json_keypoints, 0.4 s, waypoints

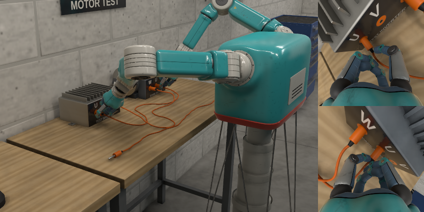R 539 -82 50, 52 4 -85, 8 -100 0, 1, tips 0 -9 120, -12 0 96, 0 6 118, 17 0 76. L 505 378 56, 61 2 -79, 5 -100 1, 34, tips 0 18 120, -12 0 96, 0 -30 123, 17 0 76. Base. Camera -494 1421 600, 54 -77 -34, -82 -58 1
{"right": {"points": [476.6, -87.0, 152.9, 538.0, -71.4, 50.4, 539.6, -92.7, 50.4], "thumb": [0.0, -9.0, 120.3], "index": [-11.6, 0.0, 96.3], "middle": [0.0, 5.7, 118.0], "ring": [17.4, 0.0, 76.2]}, "left": {"points": [431.9, 375.8, 150.8, 506.4, 351.5, 56.0, 503.7, 405.3, 55.4], "thumb": [0.0, 17.7, 120.4], "index": [-11.5, 0.0, 96.4], "middle": [0.0, -29.5, 122.9], "ring": [17.3, 0.0, 76.3]}, "base": [0.0, 0.0, 0.000]}

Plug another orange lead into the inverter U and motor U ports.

{"right": {"points": [495.2, -87.0, 152.1, 558.1, -72.7, 50.4, 559.4, -92.6, 50.4], "thumb": [0.0, -6.2, 116.6], "index": [-17.8, 0.0, 84.5], "middle": [0.0, -9.2, 109.8], "ring": [17.3, 0.0, 78.9]}, "left": {"points": [437.1, 376.3, 147.5, 510.9, 353.3, 52.3, 508.5, 404.1, 51.7], "thumb": [0.0, 15.3, 121.0], "index": [-17.9, 0.0, 84.2], "middle": [0.0, -29.3, 123.3], "ring": [17.5, 0.0, 79.9]}, "base": [-0.2, 0.0, 0.000]}
